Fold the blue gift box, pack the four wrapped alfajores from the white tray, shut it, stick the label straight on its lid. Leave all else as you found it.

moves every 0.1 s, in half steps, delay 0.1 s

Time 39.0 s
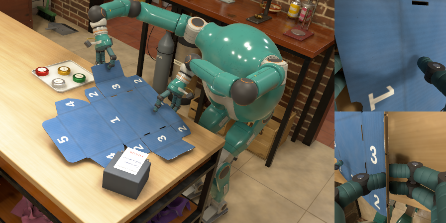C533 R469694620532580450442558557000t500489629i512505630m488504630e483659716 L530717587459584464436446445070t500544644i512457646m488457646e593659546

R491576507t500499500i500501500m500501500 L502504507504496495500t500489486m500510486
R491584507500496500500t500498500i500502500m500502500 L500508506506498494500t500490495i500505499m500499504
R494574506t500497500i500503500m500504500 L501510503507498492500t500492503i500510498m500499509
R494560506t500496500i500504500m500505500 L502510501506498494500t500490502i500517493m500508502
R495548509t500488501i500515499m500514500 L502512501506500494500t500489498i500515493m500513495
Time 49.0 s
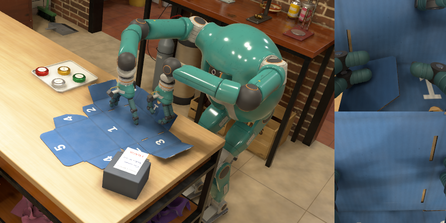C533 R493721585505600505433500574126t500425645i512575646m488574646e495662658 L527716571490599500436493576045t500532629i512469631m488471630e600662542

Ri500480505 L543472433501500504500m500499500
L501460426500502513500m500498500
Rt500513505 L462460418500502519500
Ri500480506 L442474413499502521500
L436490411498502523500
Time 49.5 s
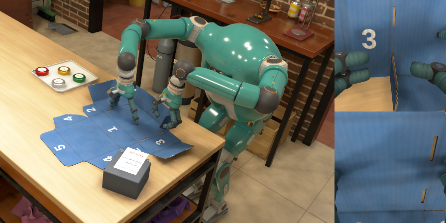C533 R493721585505600505433500574126t500424645i512574646m488574646e495662658 L527707554480598501438486577046t500532629i512469631m488469630e610660537

L433502414498504523500
L433510414498504523500
Ri500480506 L435518415498502523500
Rt500513504 L449538424500500517500
L470566442498500510500
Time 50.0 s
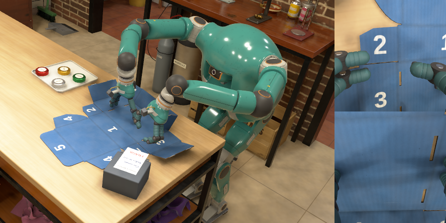C533 R493721585505600505433500574126t500425646i512574646m488574646e495662658 L510709531461592501444475579046t500532629i512469631m488469630e606665538

L488578464499500504500
Ri500479506 L497568484
L499544497
hold
hold
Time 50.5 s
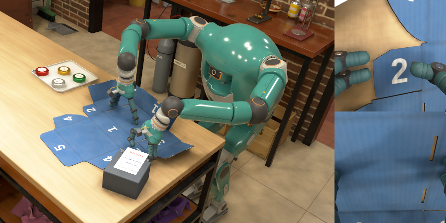C533 R493721585505600505433500574126t500425646i512574646m488574646e495662658 L508723524458591500445474579045t500532629i512469631m488470629e605674539

L497508501
Lm500499502
L495506507501500498500m500498502
Rt500513504 L491506518497498497500
L488504521497498497500m500498502
L489504517
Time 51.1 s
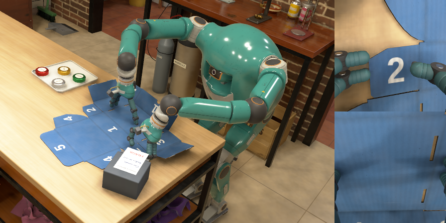C533 R493721585505600505433500574126t500425645i512574646m488574646e495662658 L507723526459591498444477579047t500532629i512469631m488468630e604673540

Ri500478506 L491506512
L492506510m500504501
hold
L495502507m500507500
L495500507m500508500
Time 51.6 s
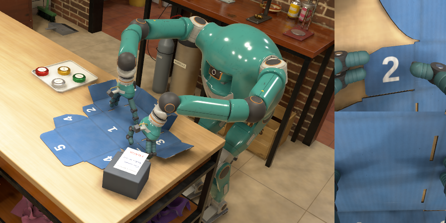C533 R493721585505600505433500574126t500425645i512574646m488574646e495662658 L507722527460592497443478579048t500532629i512469631m488464632e603672540

L494496506500500500500m500509499
L493492508499498497500m500510499
L490486509497498497500m500511498
L490482511497498497500m500512497
L487480512495498496500m500513496
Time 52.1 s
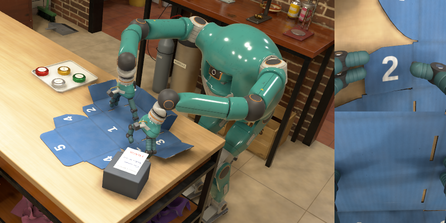C533 R493721585505600505433500574126t500425645i512574646m488574646e495662658 L507720527462592494441481579048t500532629i512469631m488464633e601670541

Rt500512504 L486480516495498496500m500514496
L482476519496496494500m500515495
Ri500478506 L480478520494496494500
L478480526494498494500m500516495
L475484529495498496500m500516495
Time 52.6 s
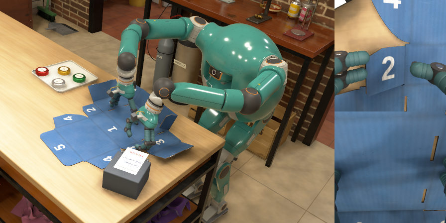C533 R493721585505600505433500574126t500425646i512574647m488574646e495662658 L505714529467594487439489578047t500532629i512469631m488465631e597667543

L474490531497498497500
Rt500511504 L474496531498498495500m500512498
L474500531m500507500
L492496504m500502501
L524506470501500503500m500498502
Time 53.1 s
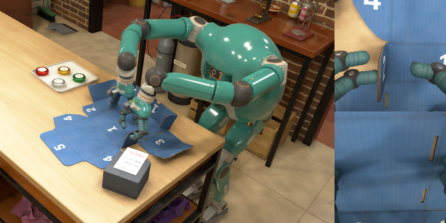C533 R492721586505600505433499574126t500425646i512573647m488574646e495662658 L499711535471594484437494578041t500532629i512469631m488480627e590664548

L538514454508502507500m500496502e549508465
L530514464515506512500m500494502e555510467
Rt500511503i500480505 L520514475518508515500m500492502
L516512480518508515500
L514522484515506512500m500495501
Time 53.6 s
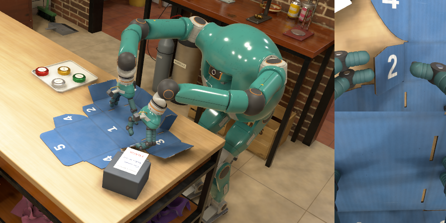C533 R492721585505600505433499574126t500425645i512573647m488574646e495662658 L507713527460592497443478579044t500532629i512469631m488471630e602667540

L509538488
L502540494
Rt500510504 L499522497
hold
hold
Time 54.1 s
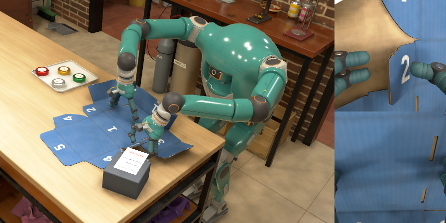C533 R492721586505600505433499574126t500425645i512573647m488574646e495662658 L508719526458591500445474579046t500532629i512469631m488469631e605671539

Rt500511504i500481505
L499504497
L497504497
L497504497
hold
Ri500482505
hold
L496504501
L481508517
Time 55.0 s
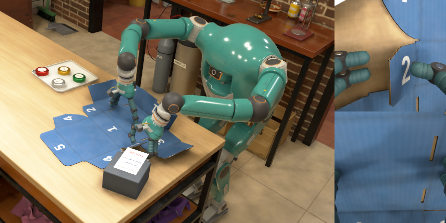C533 R492721585505600505433499574126t500425645i512573647m488574646e495662658 L508720526458591500445474579046t500532629i512469631m488469631e605671539

Rt500510504 L469506533
Ri500482506 L469490533
L474470525
Ri500483506 L468460535
Ri500483505 L454458549
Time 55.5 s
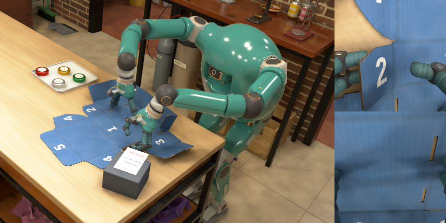C533 R493721585505600505433500574126t500425646i512573647m488574646e495662658 L500715534458591500444474579046t500532629i512468631m488469631e598669542

Rt500509503 L446480561
L443504562
L453528553
Rt500508503 L464540540m500502499
L476546525
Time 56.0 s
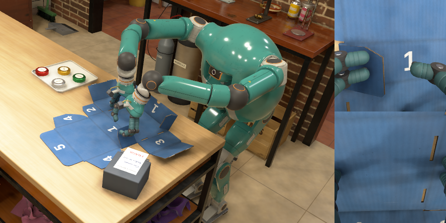C533 R492721585505600505433499574126t500425646i512573647m488574646e495662658 L488716549458591500445474579047t500532629i512468631m488468631e586669551

Ri500484504 L484544515
L491532507
Rt500508503 L497512501m500501501
L509484488m500500503
L521454471
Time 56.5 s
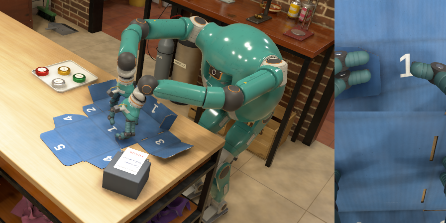C533 R492721585505600505433500574126t500425646i512573647m488574646e495662658 L487721551458591500444475579045t500532629i512468631m488470629e584671552

Rt500507503i500485504 L537446450
R501522503 L548462439
R501500503 L550486437
R501478503 L541498447
R500476500i500490503 L524502470
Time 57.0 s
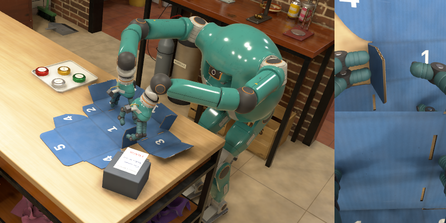C533 R493720586505600506433499574121t500430648i512562650m488574646e495661658 L498712536458591500445474579046t500532629i512468631m488470631e596667543

R500486500t500498499i500506499
Rt500495498i500512497
Rt500494497i500512496
Ri500508497 L501502498
hold
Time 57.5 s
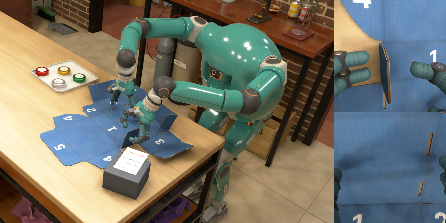C533 R493718586506600506433499574126t500426646i512571648m488574646e495660658 L499711535458591500445474579046t500532629i512468631m488470631e597667543

hold
L502500501
hold
hold
hold
R504472508t500509500i500491500m500491500 L515500516t500504505i500493508m500492508
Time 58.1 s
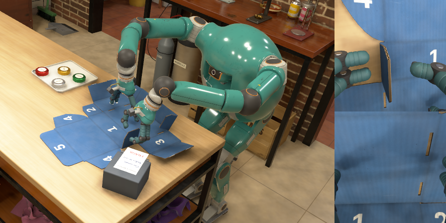C533 R493718586505600506433499574126t500425645i512574647m488574646e495660658 L500711535458591500445474579046t500532629i512468631m488470631e597667543

R508444518t500513500i500488500m500487500 L533498533t500510512i500489514m500488514
R506442536497500503500t500511500i500489500m500488500 L541494540t500521515i500483513m500482513
R497462554496502505500t500508500i500489500m500489500 L539494540t500525511i500477508m500476508
R489476566496502505500t500506500i500489500m500488500 L536498541499500496500t500528505i500472503m500472503
R486484569496502505500t500506500i500489500m500488500 L534502540498500493500t500522501i500478501m500478501
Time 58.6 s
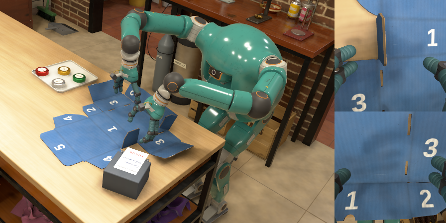C533 R493707595503600504433499574101t500440646i512558647m488557647e491654666 L508710544458591500444474579095t500556646i512444647m488444647e605666539

R486488569494502504500t500506500i500489500m500488500 L526508539498498489500t500514499i500487499m500487499
R487490570494502504500t500507500i500489496m500488494 L519512537495496485500
R487490572496500505500t500508500i500489492m500488490e485486577 L513514534493496483500
R485488571496500505500t500508499i500487485m500487485e490484581 L513514530494496481500i500499500
R486488569494502504500t500509496i500490487m500496493e494488581 L511516529494496481500e473488516
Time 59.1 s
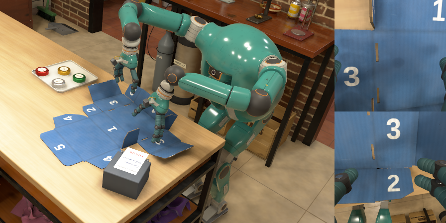C533 R489703614498600499434499575071t500450646i512539641m488537639e485651688 L515713553470595495440485578126t500575646i512427646m488426647e605665539

R489492571494502504500t500509492i500496493m500497494 L509516529493496483500
R503500569496502505500t500509489i500498497m500499497 L511516529493496483500
R517508564499502504500t500510488i500501500m500500499 L509518527495496483500
R535520551499500502500t500508497i500497498m500498499 L507520522496498488500
R545532535t500498503i500499500m500499500 L505524515497498490500
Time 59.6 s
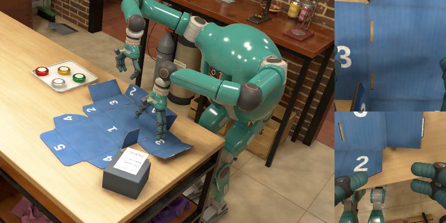C533 R491704633493600494435500576048t500467632i512531631m488532631e484649711 L518718561486598488435500576126t500575645i512426646m488426647e596663544

R539548521500500500500t500500499m500499499 L504522508
R524562511t500502498i500498500m500498499 L501520503
R512570502t500508495i500495498m500494498e494520498 L500518500
R503566497t500501498i500501500m500499500 L500516500
R481534493t500499498m500502501 L501516498
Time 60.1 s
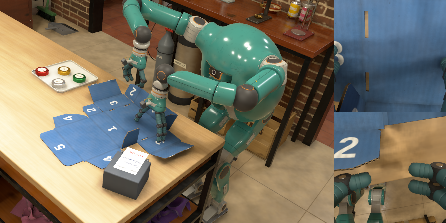C533 R497720635493600494435500576040t500470631i512528630m488527630e483654712 L518722562488598488435501576126t500575645i512426646m488425646e595665545

R459500489 Lm500502501
R450480480t500499499
R452476468m500501500
R461476456 Lm500503501
R470478447
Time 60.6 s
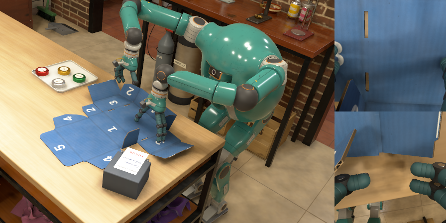C533 R486716629493600494435500576046t500468630i512531630m488531631e483654708 L518722562488599488435501576126t500575645i512426646m488424646e594665545

R485482435 Lm500504502
R498488429e502496429 L502516501
R520500426e506496425 Lm500505502
R540508431 Lm500505502
R556518446 Lm500506502
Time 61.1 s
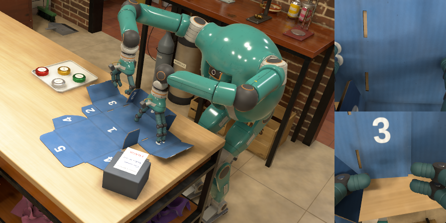C533 R487714613493600494435500576046t500468630i512531630m488531631e483654693 L518722562488599488435501576126t500576645i512426646m488424646e594665545

R566526464t500499499 Lm500506503
R569532487
R563534503 Lm500507503
R538524507 Lt500499501
R514510503t500499501 Lm500508503
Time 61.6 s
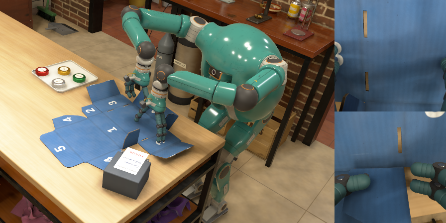C533 R504721607493600494435500576045t500469628i512531630m488531631e484657683 L518722562488598488435501576126t500576645i512426646m488424646e594665545

R481494500 Lt500498501
R458482500t500498502 Lm500508503
R445474499
R445474504t500499501 Lm500509503
R449478522t500500501
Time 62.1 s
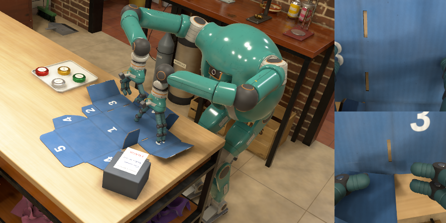C533 R496717608493600494435500576047t500467629i512531630m488531631e484656685 L518722562488598488435501576126t500576645i512426646m488424646e594665545

R458484540t500501500 Lm500510503
R461488550e495484554 Lt500497501
R461484543498500499500e497488550
R458470498489498500500e499492525
R454462451478496501500e501498498 Lm500511504
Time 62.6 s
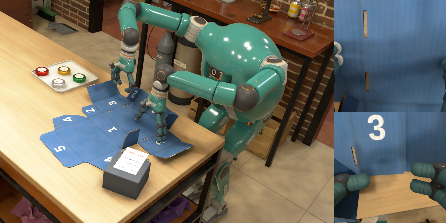C533 R483711616493599490435503576046t500468630i512531630m488531631e483653697 L518722562488598487435501576126t500576645i512426646m488424646e595665545

R446470427474496501500e500506481
R435488426474496501500e500512477
R429500425475496499500 Lt500496501m500512504
R426506429477496500500
R426518433478498503500
